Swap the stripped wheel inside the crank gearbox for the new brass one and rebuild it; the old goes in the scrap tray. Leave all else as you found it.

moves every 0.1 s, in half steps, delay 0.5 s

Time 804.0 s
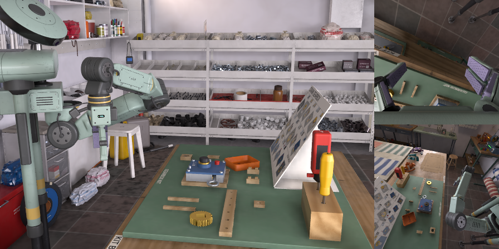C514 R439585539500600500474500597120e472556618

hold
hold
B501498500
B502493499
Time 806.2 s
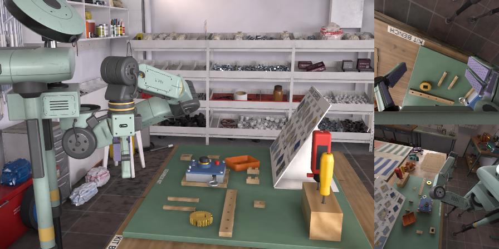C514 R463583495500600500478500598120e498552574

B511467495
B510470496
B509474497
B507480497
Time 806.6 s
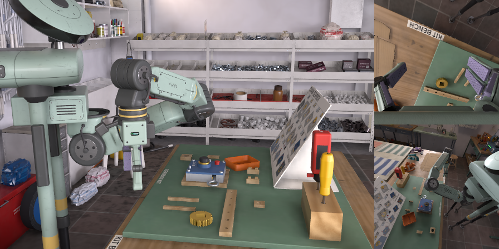C514 R471583477500600500480500598120e508552555

B506485498
B504489498
hold
hold
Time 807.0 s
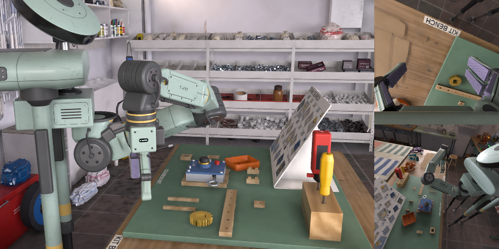C514 R478583463500600500481500598120e516552540

hold
hold
hold
hold
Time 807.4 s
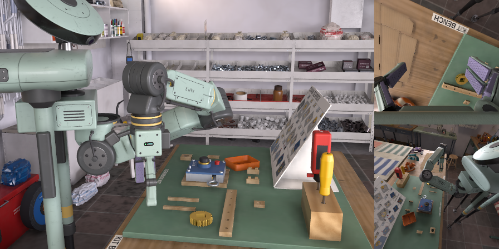C514 R480583458500600500482500598120e519552533

hold
E503501
E521504
E551510
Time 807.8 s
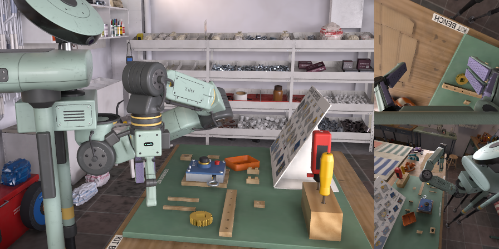C514 R480583457500600500482500598120e519552533

E578515
E591517
E578515
hold
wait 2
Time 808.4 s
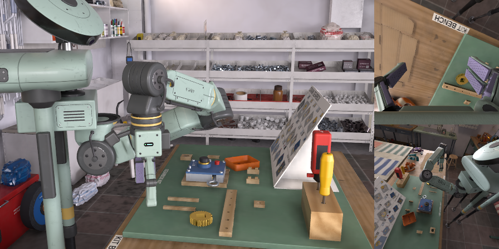C514 R480583457500600500482500598120e519552533

hold
hold
hold
hold
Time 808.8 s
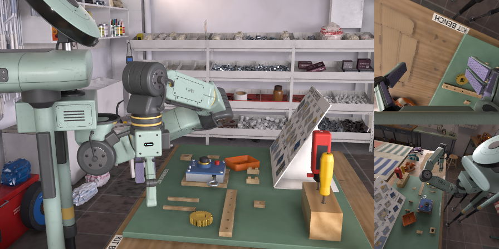C514 R480583457500600500482500598120e519552533

R506500522500500500460
R515498548500502500460
R524498577500502500460e504502586
R530498597500504500460e494496612
R535496613500504500460e485498634
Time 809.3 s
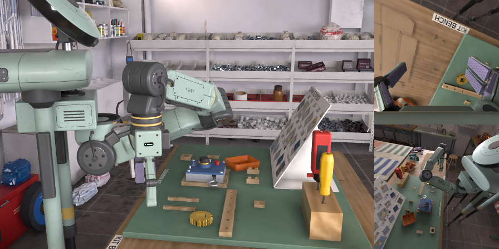C514 R480583457500600500482500598120e519552533

R537496619502504500460e475502639
R537496619502504500460e457496643
R537496621502504500468e439492647
R535498617502504502500e425492640
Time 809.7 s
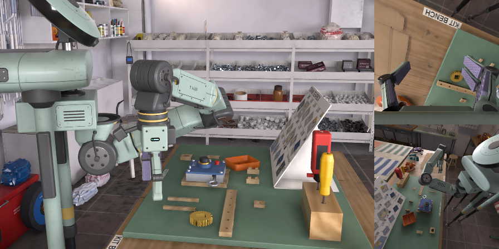C514 R484583468500600500483500599104e520553542

R537498619502504502500e411494636
R535496617502504500500e405498620
R537496619502504500500e394500610
R537496619502504500500e386500599
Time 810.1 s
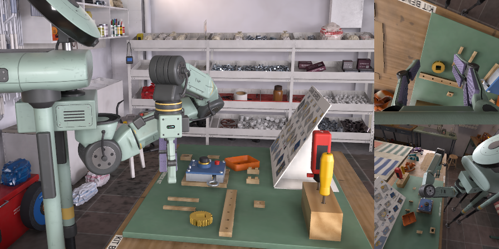C514 R491582489500600499486501599072e515553571

R537496619502504500500e384498583
R537496619502504500500e376488569
R537498617502504500500e379484553
R537498619502504500500e393492540
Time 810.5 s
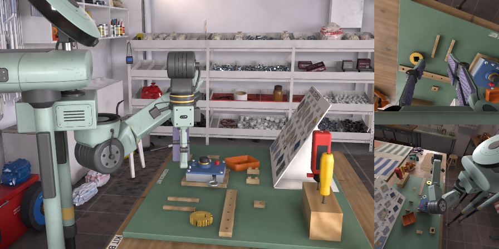C514 R499582516500600499489501599050e499553598

R537496617502504500500e409494528
R532498605502504500500e434504519
R528502589e448502513
R521518564502502498500e458498507
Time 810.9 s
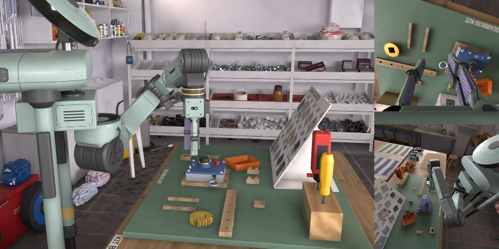C514 R505581538500600499491501600050e475553617

R515532540e470502507
R506536520
R502528506
hold
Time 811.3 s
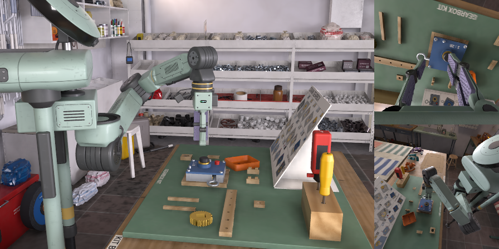C514 R513581563499600499495501600050e456552623

R500504498
R502500500
hold
hold
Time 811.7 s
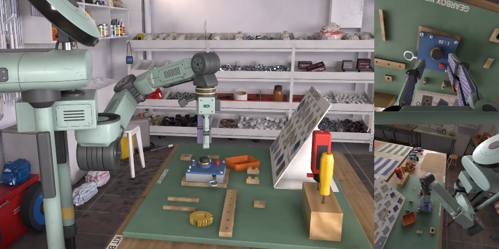C514 R516587571500600500495500600050e449554625

hold
R496516498500500500496
R494532496
R496544498
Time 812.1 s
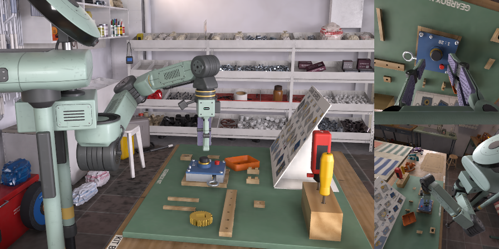C514 R516588571500600500495500600050e449554626

R498542498
R500534500
R500522500
hold
R500504500
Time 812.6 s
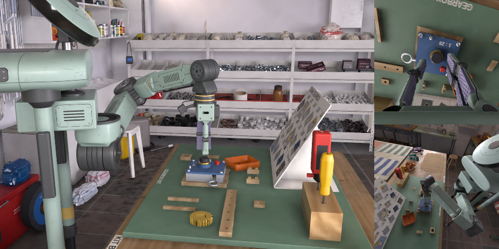C514 R515592570500600500495500600046e449556626

hold
R500500500500500500474
hold
hold
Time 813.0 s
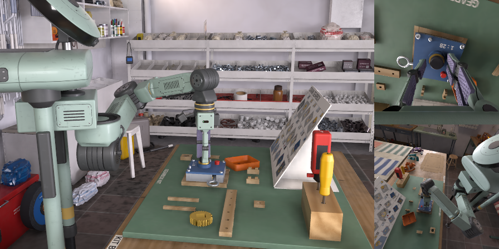C514 R515598570500600500495500600046e449560628

hold
hold
hold
hold
hold
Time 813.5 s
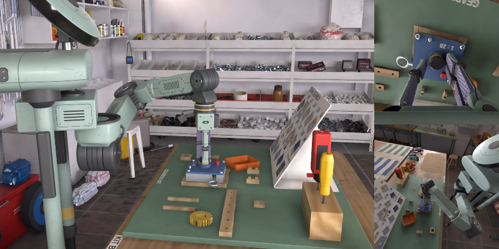C514 R515598570500600500495500600038e449560628

hold
hold
hold
hold
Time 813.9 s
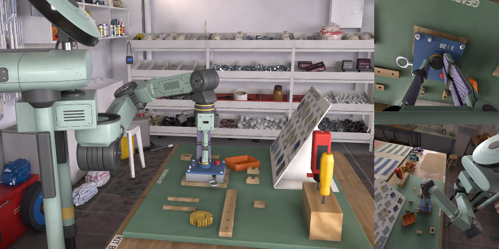C514 R515598570500600500495500600028e449560628

hold
R500490500
R500480500
R502464496e502476492
R506460492e510470488
R523472473e532470483
R543492455
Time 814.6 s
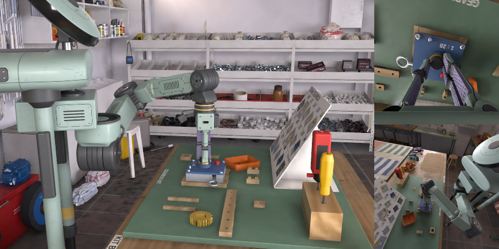C514 R515598570500600500495500600028e449560628

R561504435
R574508420
R580510414
R582512412
